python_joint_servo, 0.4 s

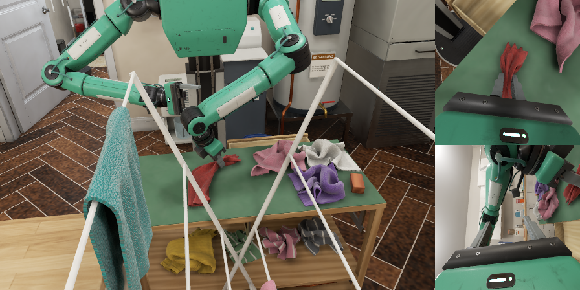R joints 21 56 -73 131 -98 -22 -144, 395 -55 1038, 54 83 13, 16 5 -99, 74. L joints 76 2 -110 73 -91 90 -165, 520 -1 856, -23 35 -91, 85 52 -1, 17. Torso joints 740. Base. Camera 1498 -81 1531, -85 7 -53, 10 99 -4
right.servo_j([0.375, 0.980, -1.283, 2.289, -1.704, -0.392, -2.507])
right.gripper.move(0.074)
left.servo_j([1.329, 0.043, -1.923, 1.279, -1.587, 1.573, -2.882])
left.gripper.move(0.017)
torso.move(0.740)
base.move(0.000, 0.000, 0.000)

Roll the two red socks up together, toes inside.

right.servo_j([0.149, 0.894, -1.148, 2.270, -1.629, -0.551, -2.682])
torso.move(0.739)
